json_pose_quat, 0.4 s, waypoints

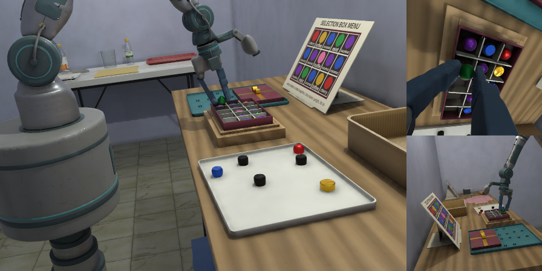R 532 -87 90, 22 -7 -97, 92 -32 23, 25. Base. Camera -7 -1086 376, 39 86 -33, 89 -44 -11
{"arm": {"position": [0.532, -0.087, 0.090], "rotation": [0.095, 0.809, 0.576, 0.069], "gripper": 0.025}, "base": [0.000, 0.000, 0.000]}

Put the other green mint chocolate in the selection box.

{"arm": {"position": [0.532, -0.088, 0.087], "gripper": 0.021}}
